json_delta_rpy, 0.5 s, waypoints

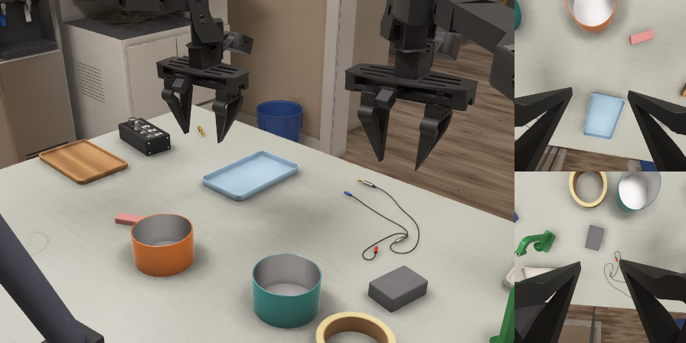R 386 -175 203, -1 -3 -100, 3 100 -3, 46. L 388 148 158, 0 -1 -100, -2 100 -1, 66. Camera -248 -401 512, 73 51 -45, 57 -82 0

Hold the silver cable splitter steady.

{"right": {"position": {"x": 122.4, "y": 25.1, "z": -153.0}, "rotation": {"roll": 5.1, "pitch": -3.7, "yaw": -18.1}, "grip": 0.26}}
